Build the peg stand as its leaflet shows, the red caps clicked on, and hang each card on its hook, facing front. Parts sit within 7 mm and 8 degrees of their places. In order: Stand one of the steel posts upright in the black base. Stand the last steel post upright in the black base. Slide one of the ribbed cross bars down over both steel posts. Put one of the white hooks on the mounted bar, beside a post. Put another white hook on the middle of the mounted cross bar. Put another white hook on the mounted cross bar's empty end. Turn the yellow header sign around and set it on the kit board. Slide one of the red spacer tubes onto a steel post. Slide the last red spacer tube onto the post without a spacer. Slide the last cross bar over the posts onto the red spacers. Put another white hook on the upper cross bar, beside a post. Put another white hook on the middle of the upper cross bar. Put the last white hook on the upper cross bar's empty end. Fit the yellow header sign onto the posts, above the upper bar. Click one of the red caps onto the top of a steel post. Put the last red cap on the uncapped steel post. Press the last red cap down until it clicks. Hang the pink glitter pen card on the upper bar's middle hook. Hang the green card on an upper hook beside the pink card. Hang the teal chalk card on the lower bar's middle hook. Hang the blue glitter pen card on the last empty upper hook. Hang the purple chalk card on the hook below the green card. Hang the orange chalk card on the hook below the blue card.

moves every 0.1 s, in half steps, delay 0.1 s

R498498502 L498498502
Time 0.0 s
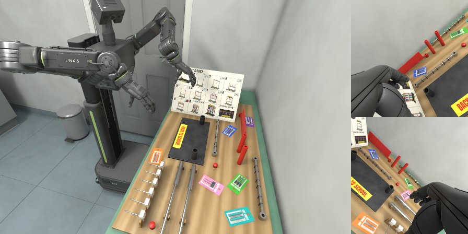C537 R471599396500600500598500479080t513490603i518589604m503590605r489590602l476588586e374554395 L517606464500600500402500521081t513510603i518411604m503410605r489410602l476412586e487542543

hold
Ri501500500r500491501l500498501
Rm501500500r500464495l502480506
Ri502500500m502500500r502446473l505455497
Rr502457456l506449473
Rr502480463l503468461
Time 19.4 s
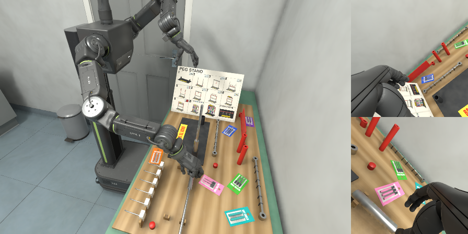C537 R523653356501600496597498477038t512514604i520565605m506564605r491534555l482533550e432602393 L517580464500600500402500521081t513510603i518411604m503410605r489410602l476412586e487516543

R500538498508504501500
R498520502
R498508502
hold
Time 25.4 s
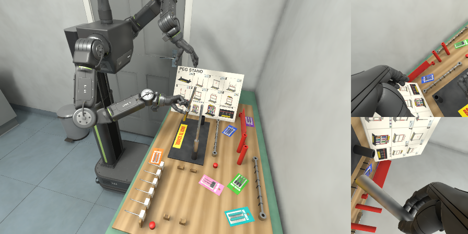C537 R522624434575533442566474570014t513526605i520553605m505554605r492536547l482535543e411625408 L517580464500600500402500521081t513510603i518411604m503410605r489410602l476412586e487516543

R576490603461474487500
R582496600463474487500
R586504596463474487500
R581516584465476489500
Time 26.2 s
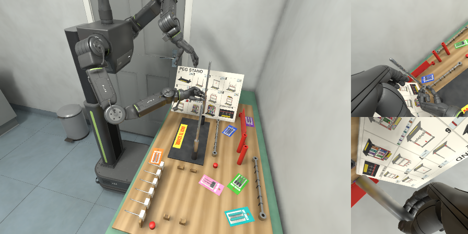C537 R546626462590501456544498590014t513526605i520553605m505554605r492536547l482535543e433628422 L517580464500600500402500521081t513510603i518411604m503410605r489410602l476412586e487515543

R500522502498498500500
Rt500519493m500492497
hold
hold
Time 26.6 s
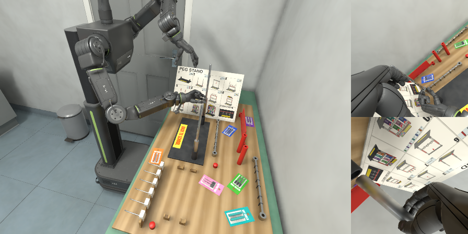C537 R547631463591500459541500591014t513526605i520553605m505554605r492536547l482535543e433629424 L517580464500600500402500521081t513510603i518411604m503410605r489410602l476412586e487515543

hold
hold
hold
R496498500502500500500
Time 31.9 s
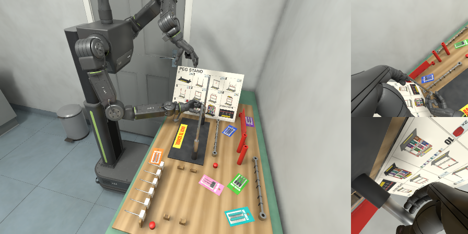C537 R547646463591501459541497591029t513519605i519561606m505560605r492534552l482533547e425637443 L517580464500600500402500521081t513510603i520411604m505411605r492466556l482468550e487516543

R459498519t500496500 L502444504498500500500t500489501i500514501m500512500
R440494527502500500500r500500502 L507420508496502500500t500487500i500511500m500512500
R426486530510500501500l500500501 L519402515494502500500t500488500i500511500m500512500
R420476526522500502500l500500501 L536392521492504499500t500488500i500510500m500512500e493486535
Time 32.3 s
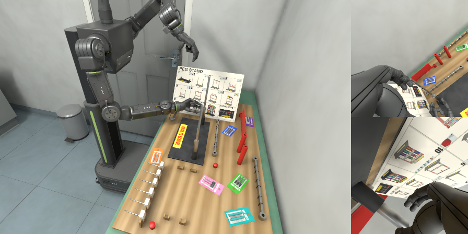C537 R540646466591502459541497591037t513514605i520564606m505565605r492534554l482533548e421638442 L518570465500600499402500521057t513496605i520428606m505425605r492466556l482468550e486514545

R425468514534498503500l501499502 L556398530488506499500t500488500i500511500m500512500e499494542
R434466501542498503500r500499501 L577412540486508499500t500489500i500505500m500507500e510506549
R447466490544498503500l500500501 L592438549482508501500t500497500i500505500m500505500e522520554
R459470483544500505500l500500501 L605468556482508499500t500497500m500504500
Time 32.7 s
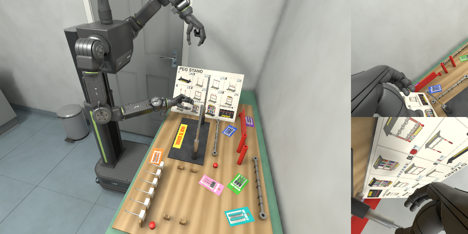C537 R527641468591514461541477588037t513514605i520564606m505565605r492534556l482532550e408639437 L530552471499600491403502526030t513482605i520440606m505439605r492466556l482468550e487513554

R466472479544500505500 L607500562482508499500t500498499i500503499m500502499
R468474474544500505500 L605526562484506499500t501488497i499506498m500506498r499500498l500500498
R470474472544500505500 L593540557488504499500t500499500i500501500m500501500r499500500l500499500
R472474470544500505500 L576546548492502499500t500494499i500503500m500503500r500500499l500500499
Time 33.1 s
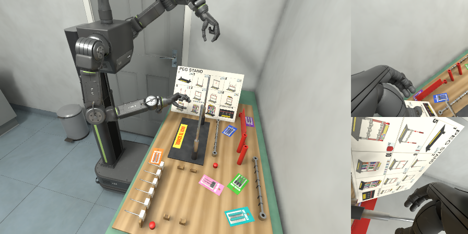C537 R521637464591527467542456579037t513514605i520564606m505565605r492533556l482532550e402638434 L548554480498598482404504529019t513475603i519445604m505444604r492467555l482467549e493521563

R471476468544500505500 L555544538t499505501i501497501m500498501r500500501l500500501
R473476468544500503500 L538536527
R473476466544498503500 L521524518e506514506
R473474466544498505500 L511512509e502504502
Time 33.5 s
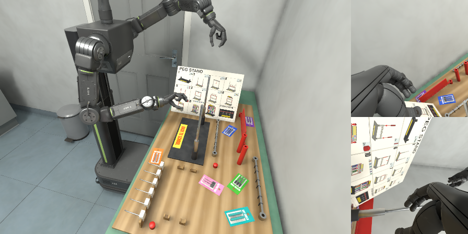C537 R517634458590537476543438565037t513514605i520564606m505565605r492533556l482532550e397636431 L556561486498598480405505530025t512480604i520442605m505442605r492467555l482467550e496527567

R473474464544500505500
R473474464544500505500
R471474462544500505500
R469472460544500505500
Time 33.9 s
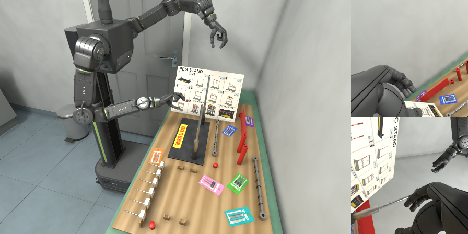C537 R512630452589545488545424547037t513514605i520564606m505565605r492533556l482532550e391634427 L557562486499598480405505530026t512480604i520442605m505442605r492467556l482467550e496527567

R467472456544500505500
R462468455544500505500
R458466455540500503500
R455466457534500503500
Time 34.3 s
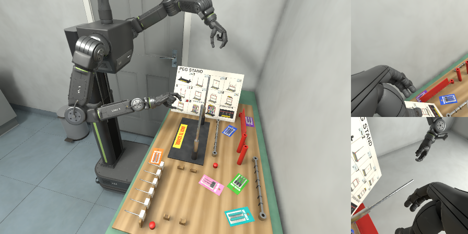C537 R507626446587549499547417529037t513514605i520564606m505565605r492533556l482532550e387631424 L557562486499598480405505530026t512480604i520442605m505442605r492467556l482467550e496527567

R457470463528500502500
R464474471520500502500
R474482480512500501500
R485488491
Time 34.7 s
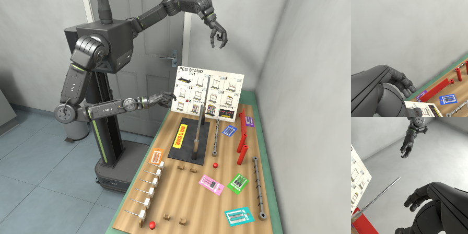C537 R500620440586550508549414514037t513514605i520564606m505565605r492533556l482532550e378626419 L557562486499598480405505530026t512480604i520442605m505442605r492467556l482467550e496527567

hold
hold
hold
hold
hold
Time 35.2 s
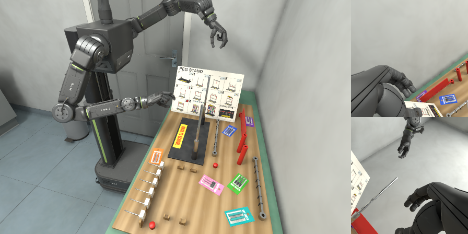C537 R499620439586550508549414514037t513514605i520564606m505565605r492533556l482532550e377625419 L557562486499598480405505530026t512480604i520442605m505442605r492467556l482467550e496527567

R498500500 L496498502
R498502500 L494498504
hold
hold
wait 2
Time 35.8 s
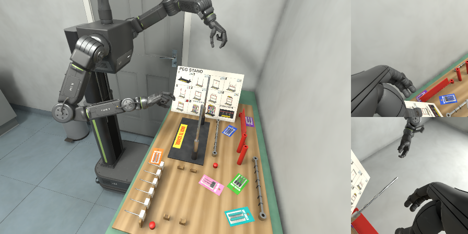C537 R499620439586550508549414514037t513514605i520564606m505565605r492533556l482532550e377625419 L557562486499598480405505530026t512480604i520442605m505442605r492467556l482467550e495526567

B500498500
B500492500
B501483499
B501473498
B501464498
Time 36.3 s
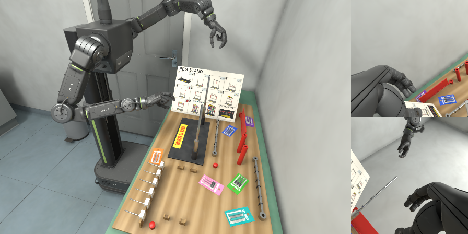C537 R499620437586550507549414514037t513514605i520564606m505565605r492533556l482532550e377625416 L556562484499598479405505530026t512480604i520442605m505442605r492467556l482467550e495526564

B502456497
B502450497
B502445497
L498498500 B502441497
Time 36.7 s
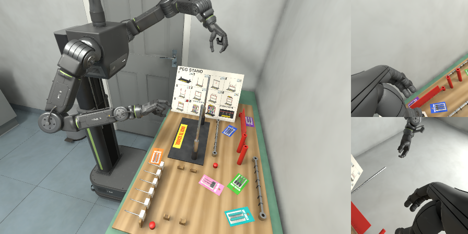C537 R494620414586550507549414513037t513514605i520564606m505565605r492533556l482532550e372625392 L552562461498598480405505530026t512480604i520442605m505442605r492467556l482467550e491526539

B502438496
B502437496
B502437496
B502438496
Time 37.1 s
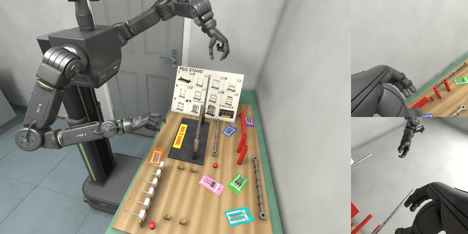C537 R488620387586550506549414513037t513514605i520564606m505565605r492533556l482532550e365625366 L547561433498598480405505532026t512480604i520442605m505442605r492467556l482467550e487526511

B502441496
B502446497
R498498504 B502451497
B502458498
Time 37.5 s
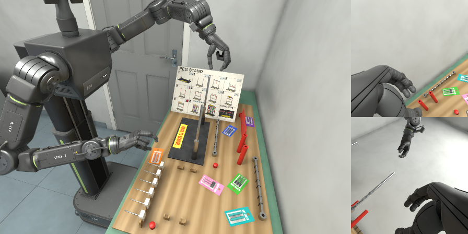C537 R483620361586550505549414512037t513514605i520564606m505565605r492533556l482532550e360625344 L542561406498598480406505533026t512480604i520442605m505442605r492467556l482467550e483526487

B502466498
B501474499
B500483499
hold
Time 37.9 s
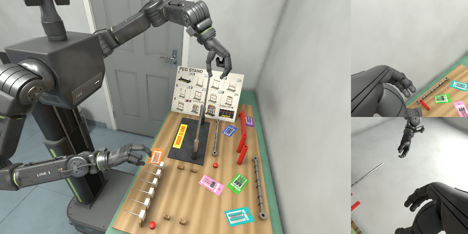C537 R480620347586550505549414512037t513514605i520564606m505565605r492533556l482532550e357625332 L539562392498598480406505533026t512480604i520442605m505442605r492467556l482467550e480526476

hold
hold
hold
hold
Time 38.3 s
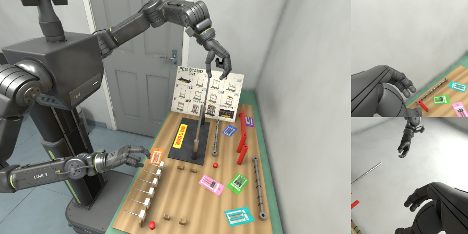C537 R479620348586550505549414512037t513514605i520564606m505565605r492533556l482532550e357625332 L539561393498598480406505533026t512480604i520442605m505442605r492467556l482467550e480526475

L496498496
hold
hold
hold
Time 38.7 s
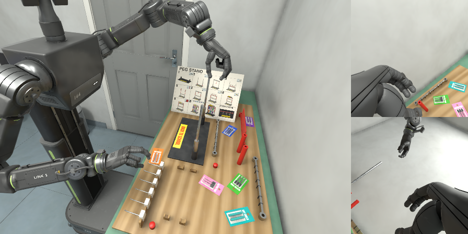C537 R479620347587550505549414512037t513514605i520564606m505565605r492533556l482532550e357625332 L538561392498598480406505533026t512480604i520442605m505442605r492467556l482467550e480526475

hold
hold
hold
L509512509
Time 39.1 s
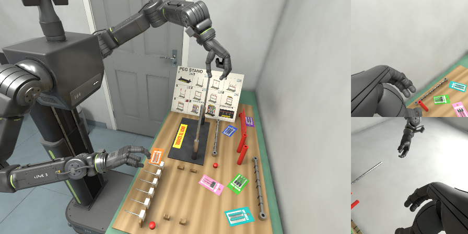C537 R479620347586550505549414512037t513514605i520564606m505565605r492533556l482532550e357625332 L539561392498598480406505533026t512480604i520442605m505442605r492467556l482467550e480526475

L521528518
L538552531502498500500
L549572540504498500500
L554588546508498499500
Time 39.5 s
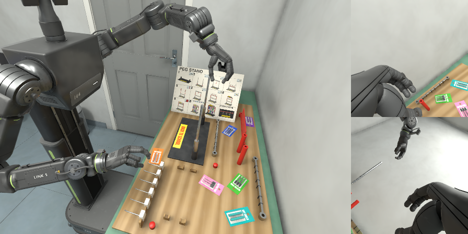C537 R479620347586550505549414512037t513514605i520564606m505565605r492533556l482532550e357625332 L544569396498598481406504532026t512480604i520442605m505442605r492467556l482467550e482531477

L554600550508496499500e519546509
L550606552510496499500e517546507
L546610553510496497500e516546505
L542612553512496497500
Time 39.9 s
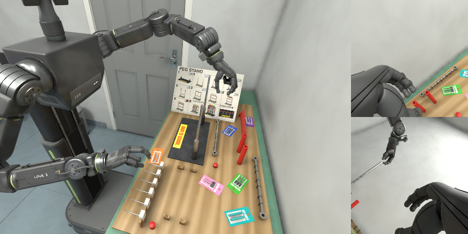C537 R479620347586550505549414512037t513514605i520564606m505565605r492533556l482532550e357625332 L553587405498599486405503531026t512480604i520442605m505442605r492467556l482467550e485539478

L538614553512494497500
L532616552512494499500
L530618554512494499500e512554497
L526616552510496499500e510554497
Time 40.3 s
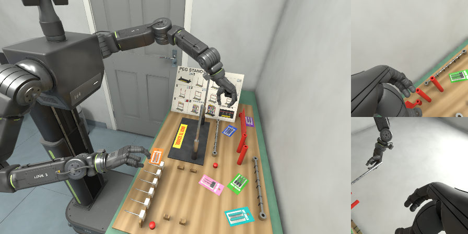C537 R479620347586550505549414512037t513514605i520564606m505565605r492533556l482532550e357625332 L560607414499600493404501528026t512480604i520442605m505442605r492467556l482467550e488548479

L522618552510496497500e512556493
L518618553508496497500e508562499
L516618553508496497500e506564498
L514620553e504566498
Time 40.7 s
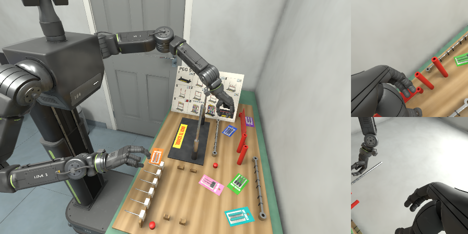C537 R479620347586550505549414512037t513514605i520564606m505565605r492533556l482532550e357625332 L564627423500600498403500526026t512480604i520442605m505442605r492467556l482467550e489558479

L512618551e502568494
L510616547502500500500
L505610544
L503596536
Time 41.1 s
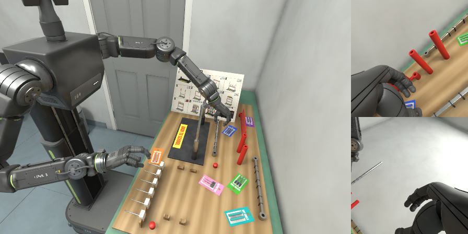C537 R479620347586550505549414512037t513514605i520564606m505565605r492533556l482532550e357625332 L566647431499600500403499526026t512480604i520442605m505442605r492467556l482467550e489570478

L500582528
L499562518
L499546510
L498526504
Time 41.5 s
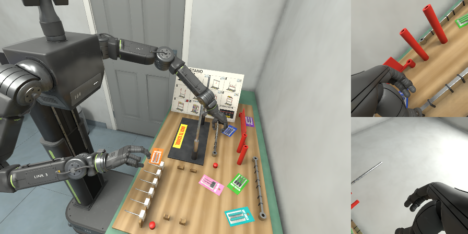C537 R479620347586550505549414512037t513514605i520564606m505565605r492533556l482532550e357625332 L566659435499600500403500526026t512480604i520442605m505442605r492467556l482467550e488577476

hold
hold
hold
hold
hold
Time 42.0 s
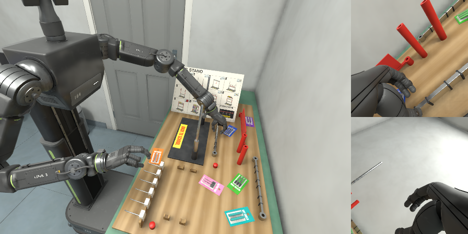C537 R479620347586550505549414512037t513514605i520564606m505565605r492533556l482532550e357625332 L566661435500600500403500526026t512480604i520442605m505442605r492467556l482467550e488580475

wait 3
L496512500t500498500i500501500m500501500
L496528500500498498500t501494499i499503499m500503499r500500499
L496538500t500499500i500502500m500502500r500499500
L496536500t500498500i500502500m500501500
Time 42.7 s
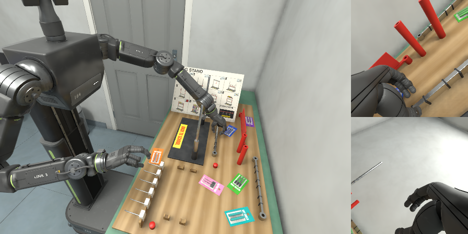C537 R479620347586550505549414512037t513514605i520564606m505565605r492533556l482532550e357625332 L566665435500600500403500525020t513477604i520444605m505444605r492466555l482467550e487583473

L496530500t501491498i500505499m500504499r500500498l500500498
L496522500t500501500i500501500m500500501r500501500l501500500
L498512502t501493499i499504499m500504499r500500499l500500499
Lt499504502i500498501m500499501r500500501l500500501
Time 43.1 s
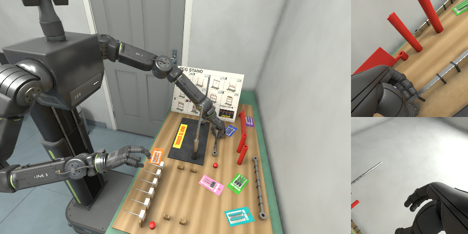C537 R479620347586550505549414512037t513514605i520564606m505565605r492533556l482532550e357625332 L566670435500600500403500525015t513474603i520447605m505445605r492467555l482467549e486588471

Lt500497500i500501500m500502499
Lt499502501m500501501
Lt500496500i500504500m500504500
hold
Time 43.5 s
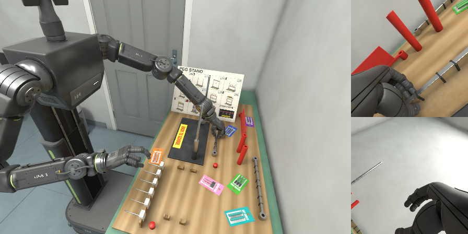C537 R479620347586550505549414512037t513514605i520564606m505565605r492533556l482532550e357625332 L566670435501600500403501525014t513473604i520447605m505447605r492466555l482467550e486588470

Lt500496500i500504500m500505500
Lt500496500i500504500m500504500
Lt499500500i500504500m500504500
Li500502500m500501500
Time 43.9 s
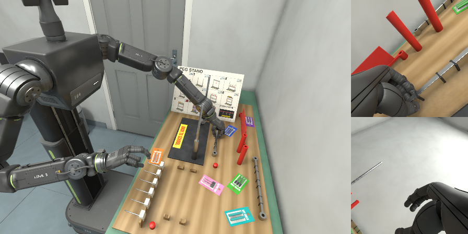C537 R479620347586550505549414512037t513514605i520564606m505565605r492533556l482532550e357625332 L566670435501600500403501525006t513471605i520452606m505452606r492466555l482467550e486588470

Lt501492497i499503498m500504498r500500499l500500499
Lt502483493i499506497m499507496r500500498l501500498
Lt503477491i498509496m499510495r500500497
Lt503479491l501499498
Lr500500498l501500498
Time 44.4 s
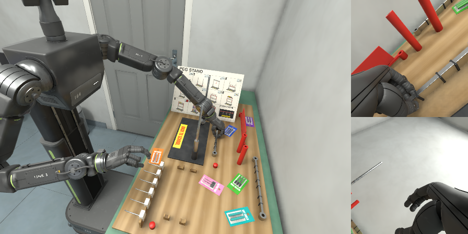C537 R479620347587550505549414512037t513514605i520564606m505565605r492533556l482532550e357625332 L566670435501600500403501525003t513468604i519453605m505453605r492466552l483467547e486588470

Lr500500498l500500498
Lr500500498l500500498
hold
Lr500500498l500500498
hold
L498490500
L498474500t502481492m500510495r500499498l500499499
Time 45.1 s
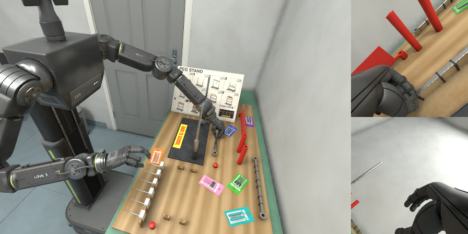C537 R479620347586550505549414512037t513514605i520564606m505565605r492533556l482532550e357625332 L566670435501600500403501525003t513468604i519453605m505453605r492467549l482467544e486588471

L498452500e511456519
L496430500502500500500e514440529
L494410496502498500500e513436537
L493398490502496500500e511436535
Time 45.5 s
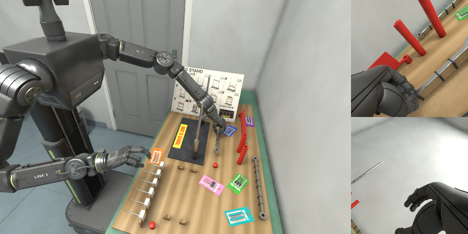C537 R480620347586550505549414512037t513514605i520564606m505565605r492533556l482532550e357625332 L567663434501600501403501525003t513468604i519452605m505453605r492466548l482466543e488582473

L493390486504496500500i499510496r500499499l500499499e508432527
L492384481504494500500e505426518
L490378477504494500500
L488374473504494500500
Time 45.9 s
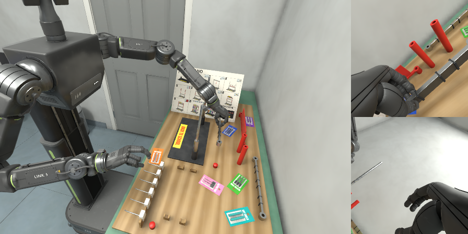C537 R480620347587550505549414512037t513514605i520564606m505565605r492533556l482532550e357625332 L566645432501600503402501522003t513468604i520453605m506453605r492465547l482465543e489570479

L488370469506494500500
L486368469506492500500e497428492
L483368467506492500500e495428486
L480368469506494500500e493430486
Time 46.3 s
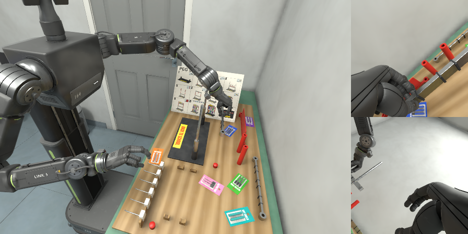C537 R479620347586550505549414512037t513514605i520564606m505565605r492533556l482532550e357625332 L564621427502600506402501517003t513468604i520453605m506453605r492465547l482465542e489555480

L474368472504494498500e489432493
L466368477e486432499
L459372485502498498500e481434511
L448376496500502498500e476434526
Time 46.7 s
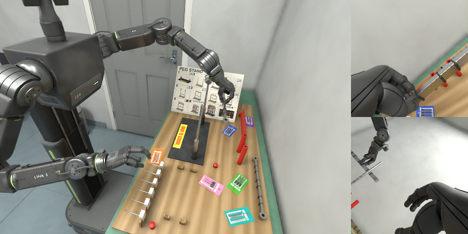C537 R479620347587550505549414512037t513514605i520564606m505565605r492533556l482532550e357625332 L559600422503600508401502515003t513468604i520453605m506453605r492465547l482465542e486543480

L433388509496506498500
L418404524492510499500
L412436533488514499500
L417472536488516499500
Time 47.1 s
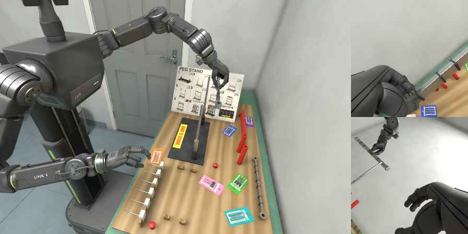C537 R479620347586550505549414512037t513514605i520564606m505565605r492533556l482532550e357625332 L549585424505600505402504518003t513468604i520453605m506453605r492465547l482465542e482536488

L436504529490512501500
L463524517494508500500e487512539
L484526505e497508514
hold
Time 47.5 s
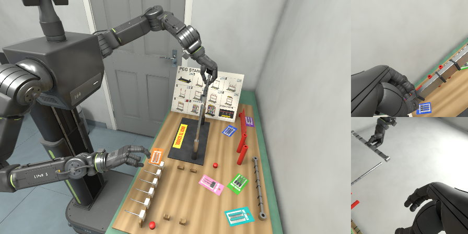C537 R479620347586550505549414512037t513514605i520564606m505565605r492533556l482532550e357625332 L540585428506600499403506524003t513468604i520453605m506453605r492465547l482465542e477536500

hold
hold
L496496502
hold
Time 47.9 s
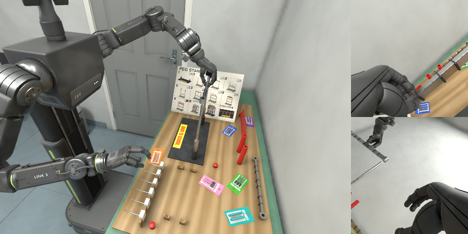C537 R479620347586550505549414512037t513514605i520564606m505565605r492533556l482532550e357625332 L540587428506600499403506525003t513468604i520453605m506453605r492465547l482465542e477536501

hold
L498500500502500500500
L496504500504498502500
L496506500
L496504500
